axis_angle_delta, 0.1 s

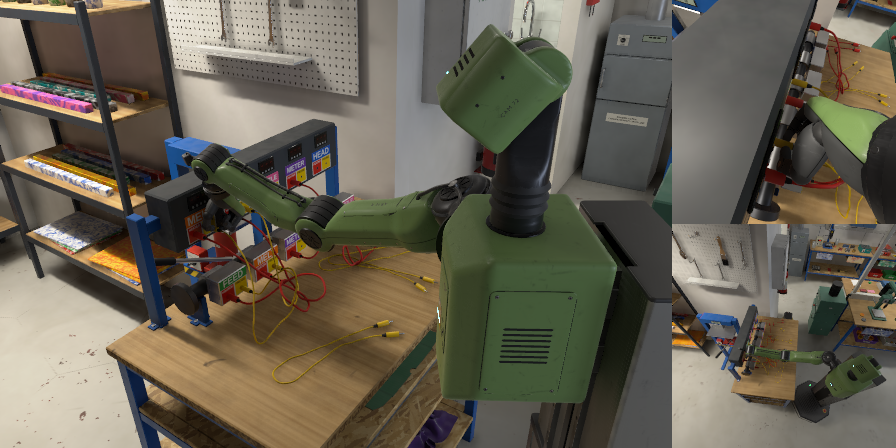R 612 -552 213, 47 10 -88, -55 -74 -38, 2, tips 15 35 106, 18 58 108, 7 45 63, -10 43 56. Base. Camera 213 601 855, 8 -88 -47, -100 -7 -3

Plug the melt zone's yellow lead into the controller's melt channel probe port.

position: -1.0 0.1 1.2; rotation: -0.70 0.71 -0.03 1.3; gripper: 0.6; thumb: 0.0 -0.4 0.0; index: 0.0 0.2 -0.1; middle: 0.0 0.0 0.0; ring: 0.0 0.0 0.0
base: 0.0 0.0 0.0
